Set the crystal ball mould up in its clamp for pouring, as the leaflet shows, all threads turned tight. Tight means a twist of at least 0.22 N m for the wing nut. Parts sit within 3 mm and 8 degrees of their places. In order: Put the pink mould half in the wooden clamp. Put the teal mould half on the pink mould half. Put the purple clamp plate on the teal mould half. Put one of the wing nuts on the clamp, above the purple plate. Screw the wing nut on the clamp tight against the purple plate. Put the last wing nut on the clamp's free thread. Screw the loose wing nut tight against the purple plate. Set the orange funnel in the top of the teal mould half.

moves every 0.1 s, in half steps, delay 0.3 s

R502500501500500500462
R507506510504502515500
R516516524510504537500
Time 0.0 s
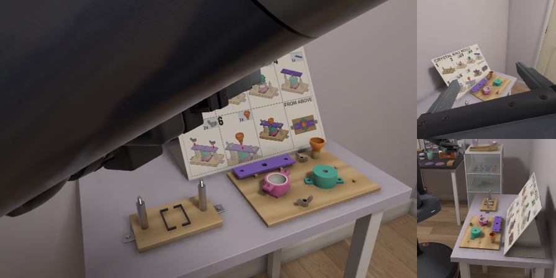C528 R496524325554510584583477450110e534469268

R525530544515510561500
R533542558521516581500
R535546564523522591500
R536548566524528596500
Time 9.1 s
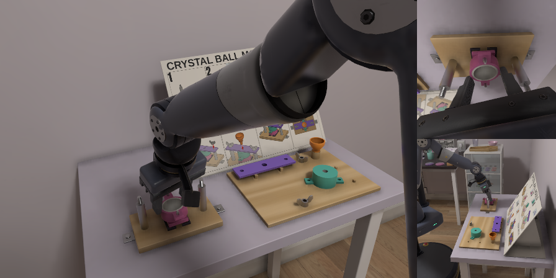C528 R476602373483593532420506441051e528501297

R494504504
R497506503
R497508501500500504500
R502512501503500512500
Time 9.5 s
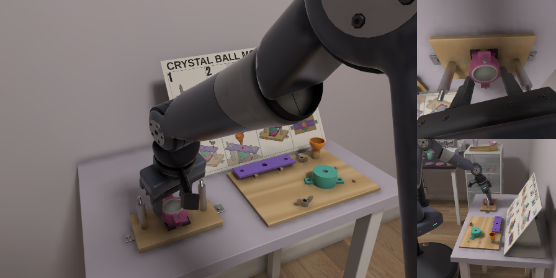C528 R476604373483593532420506441051e527502298

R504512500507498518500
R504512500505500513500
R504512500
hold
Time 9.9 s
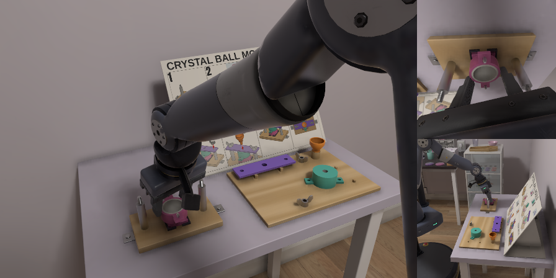C528 R476604373480592533420503440051e528501298

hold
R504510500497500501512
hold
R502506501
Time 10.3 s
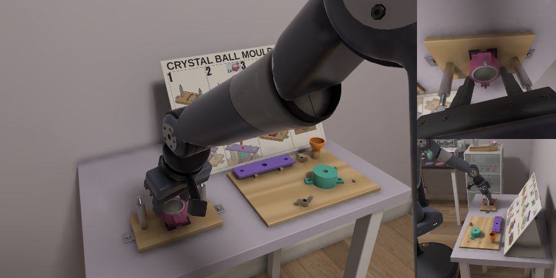C528 R476604373474590535420501440051e529501297

hold
hold
R501498498
hold
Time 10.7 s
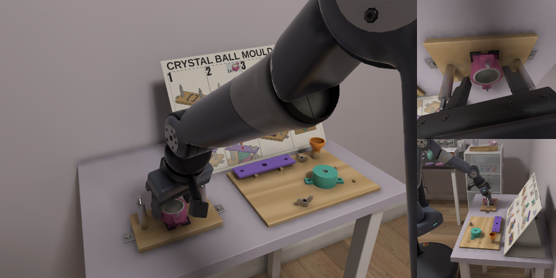C528 R476605373474590534420500440063e529501298

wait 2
R503472499
R507442499500502500500
R519414502498510499500
R535400509496518500509
R564410517492532499500
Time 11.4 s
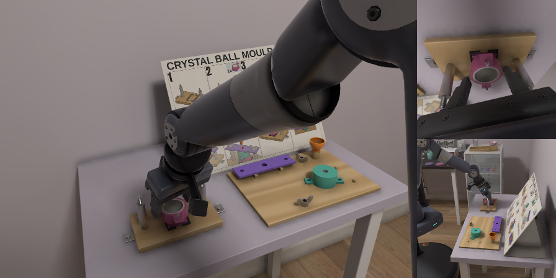C528 R476601373474590534420500440063e531499295

R593434523487548499500
R612466527486560498500
R621496529486564496500
R623520532491564496500
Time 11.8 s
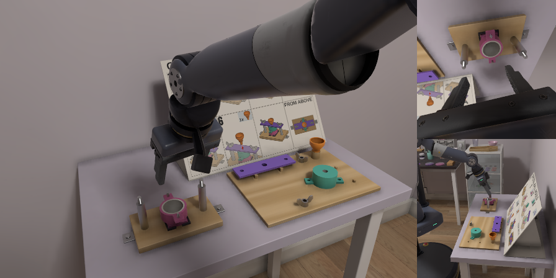C528 R484584375479592534412498452072e537497289

R622534531493564495500
R619542528498564495500
R617542527501564494500
R619544528503564493500
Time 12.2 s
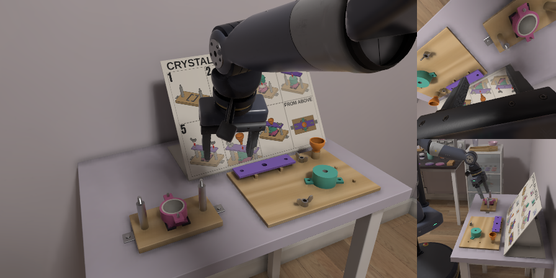C528 R512582382499595531400498503072e542497292

R618542530508562492500
R612542527510560493500
R605538524510556493500
R581530520510542493500
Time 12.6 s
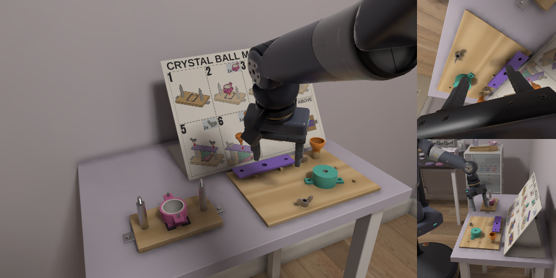C528 R537591388517595527413502549072e544499299

R557520514509528495500
R528510506505514498500
hold
hold
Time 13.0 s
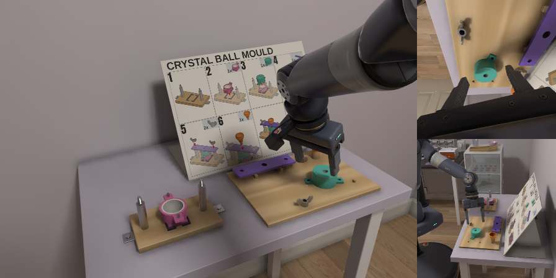C528 R556598393530592525435501576072e546502306

hold
hold
R504516506
R510534513
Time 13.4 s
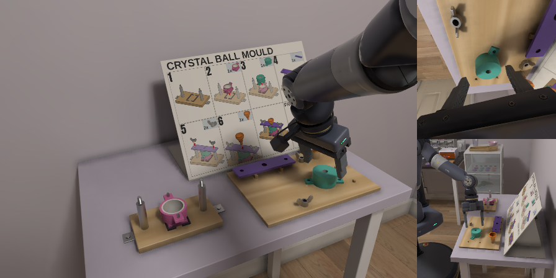C528 R559599394533591525439500580072e547502307

R513540515503500499500
R513534510
R509520504
hold
hold
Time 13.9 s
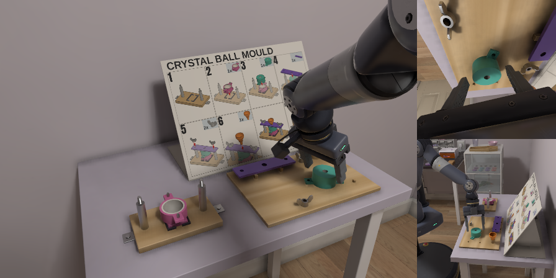C528 R561606397533591525439500580072e547505313

R500498500500500500469
hold
R501498498
hold
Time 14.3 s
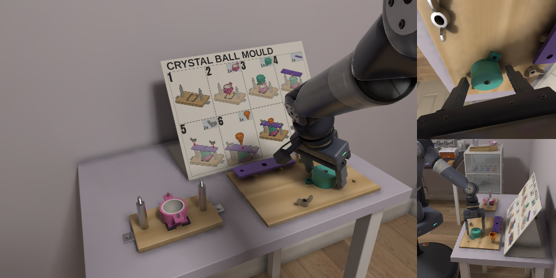C528 R562608397533591526439500580072e547506313

hold
hold
hold
hold
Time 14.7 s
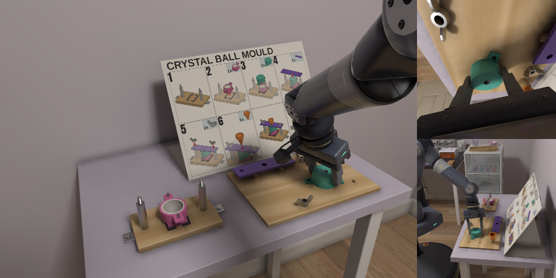C528 R562608397533591525439500580052e547506313

R487478494497490501500
R468458488492478503500
R435454478487458505500
R406460470482440505500
R391462465483430508500
R384464465485424509500
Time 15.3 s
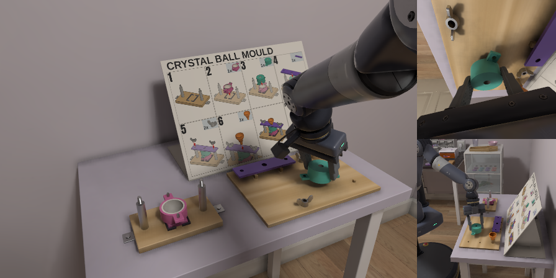C528 R557602396529592525430502572052e547504310

R385466463490422509500
R383466462492420509500
R385466463496422509500
R384466465502422510500
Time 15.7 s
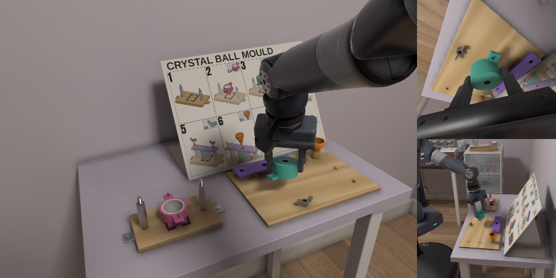C528 R533594388510596525403503525052e544500301

R383462464506422511500
R385464463510422511500
R383468464515422511500
R389480464519426512500
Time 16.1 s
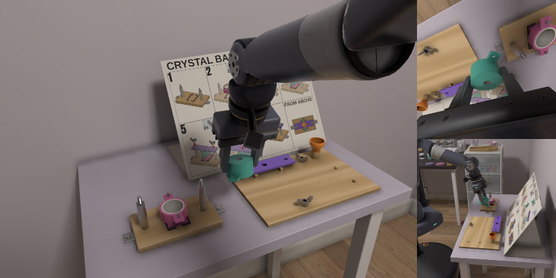C528 R504586380486596523409496460052e541497293

R408518471518440510500
R433556479515458506500
R465566489507476505500
R489552495
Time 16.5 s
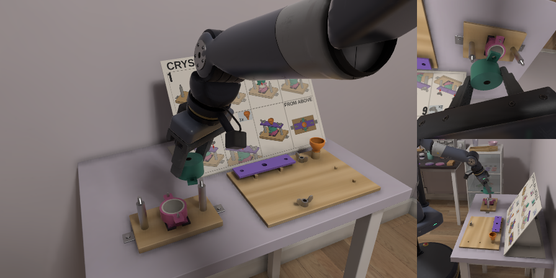C528 R483582373467592522439497421052e539497291

R501526498
R503508499
hold
hold
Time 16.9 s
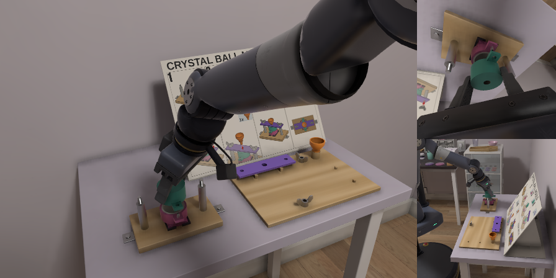C528 R476595371462590521452500412052e534499296

R501502498502500501500
R499504497
R501506498502500501500
R501508498
R503512499
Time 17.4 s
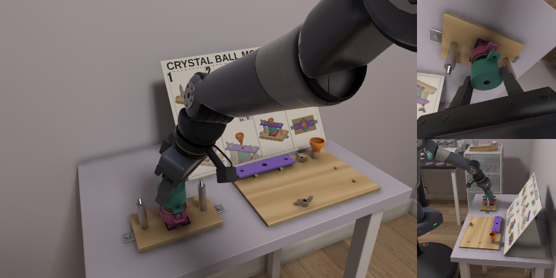C528 R476595371461590521452500412052e534499296

R503512499
R503512499
R501512498
hold
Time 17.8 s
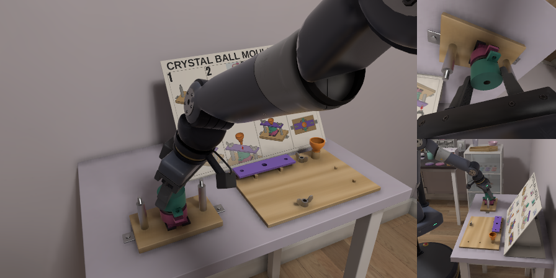C528 R476597371461590522452500412052e534499296

hold
R503502499501500498512
R501500498
R500498500500500500500
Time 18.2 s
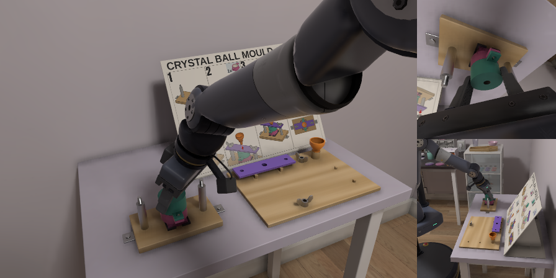C528 R476599371461589522452500412052e533500297

hold
R503498499
hold
hold
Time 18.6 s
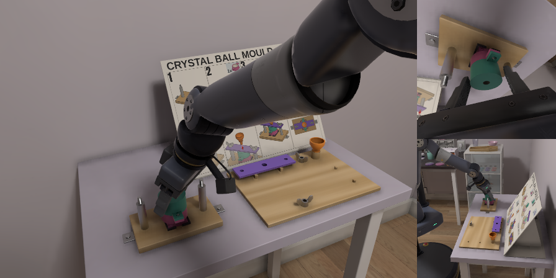C528 R476599371462590522452500412064e533500297

hold
R503472499
R505442502500498500500
R516414509501494498500
R529404519500488496493
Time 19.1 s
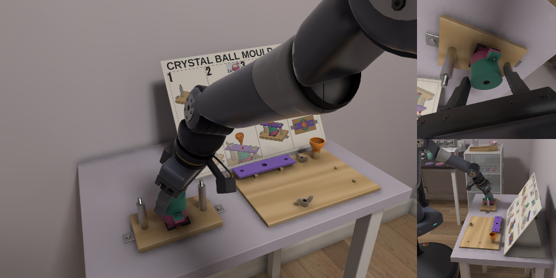C528 R476599371462590522452500412064e534499296

R551416538500478496500
R574448554499468493500
R587488565500462491500
R590518568499460493500
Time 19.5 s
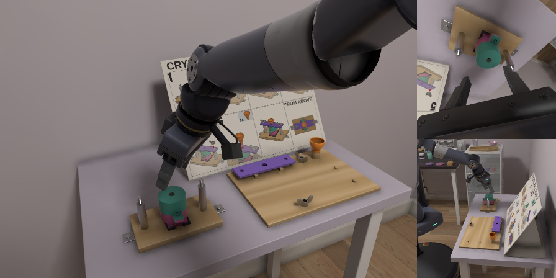C528 R479583374462590520456501410064e537497293

R588540567498460495500
R588552567500460496500
R582554562500462496500
R585556561499460497500
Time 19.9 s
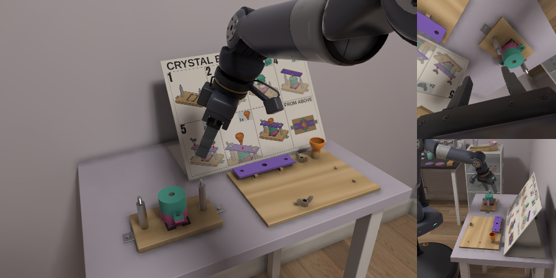C528 R499579389462592507486502401057e541503308

R579554559498462499500
R574550554500466500500
R558538543500474500500
R540526528500482500500
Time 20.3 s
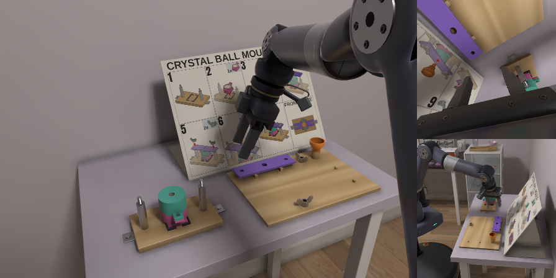C528 R515590401463593496512501401057e545512323

R519512512
hold
hold
R501498498
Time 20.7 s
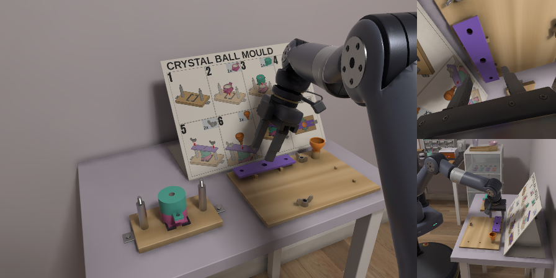C528 R528599411464593487533500406057e550525336

R501502498
R499516497500498500500
R497530497
R500534496500498500500
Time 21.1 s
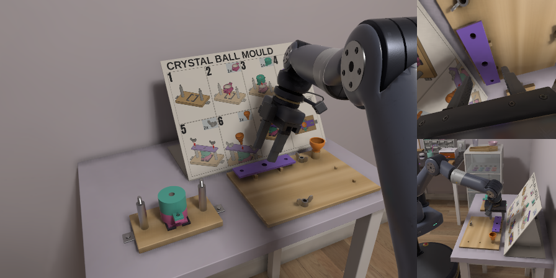C528 R528599411465593488533500406057e550525336

R502528496
R501514498
hold
hold
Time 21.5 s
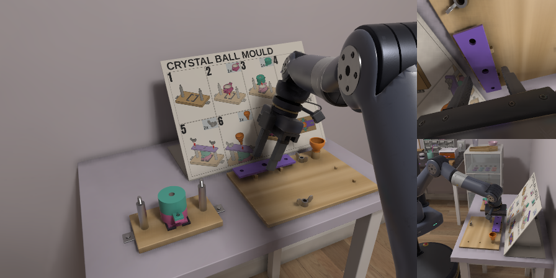C528 R528606411465593487535500406057e550527338

R501498498500500500470
hold
hold
hold
hold
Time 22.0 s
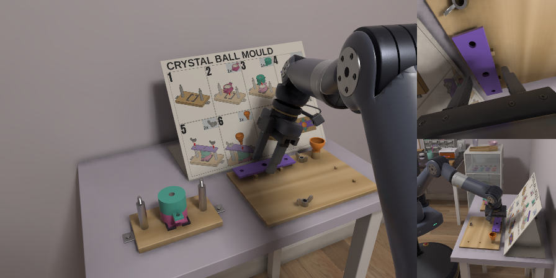C528 R528607411465593487534500406057e550527338

hold
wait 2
R490478489
R475458478
R450448459
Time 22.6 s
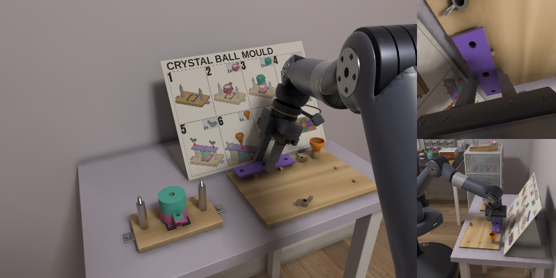C528 R528607411465593487534500406039e550527338

R428450440
R415452430500498500500
R414458427
R412458427
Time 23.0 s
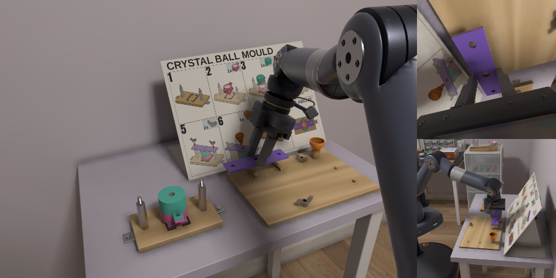C528 R517597403465593487534500406039e545518330

R410456426
R413458429
R412460427497498501500
R415472430
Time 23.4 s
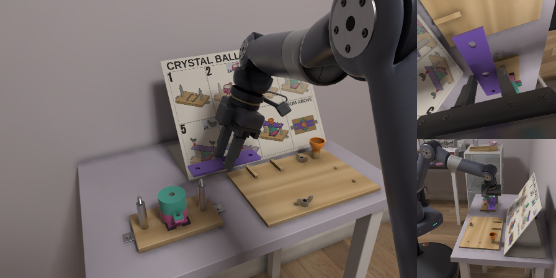C528 R500590389466593487535500406039e540511320

R421488435
R449512456
R477528479
R494522493
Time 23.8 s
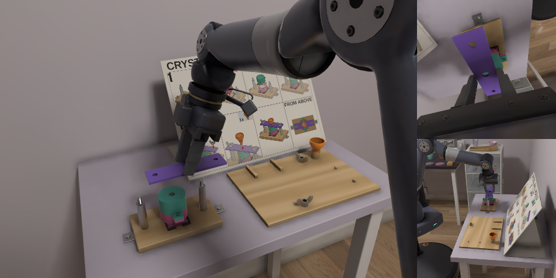C528 R481583374466593486536499407039e534505309

hold
R503500499
hold
hold
